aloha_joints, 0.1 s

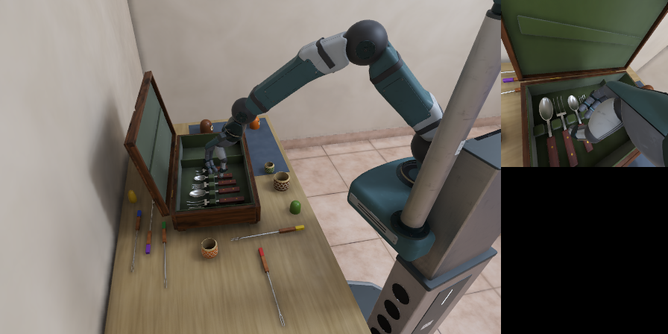R joints -51 37 96 20 34, 415 494 160, -32 15 -94, 89 39 -24, 30, tips 19 22 124, 21 70 125, 4 63 121. Torso joints 699. Base. Camera -370 748 842, 70 -34 -63, -43 -90 0
[-0.895, 0.641, 1.676, 0.355, 0.601, 0.31, 0.019, 0.022, 0.124, 0.021, 0.070, 0.125, 0.004, 0.063, 0.121, 0.699, 0.000, 0.000, 0.000]

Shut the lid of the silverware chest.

[-0.877, 0.611, 1.650, 0.364, 0.977, 0.37, 0.015, 0.021, 0.125, 0.021, 0.071, 0.125, 0.004, 0.072, 0.125, 0.699, 0.000, 0.000, 0.000]
